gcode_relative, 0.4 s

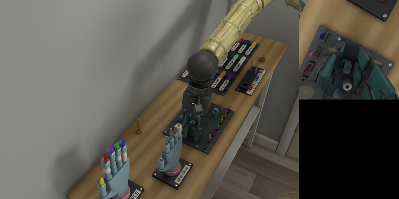R 516 236 33, -9 20 -98, 92 40 0, 26. Camera 106 793 791, 55 -50 -67, -70 -72 -3

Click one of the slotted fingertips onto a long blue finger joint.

G91 G1 X0.0 Y0.0 Z0.6 A0.0 B0.0 C0.0 S0.0
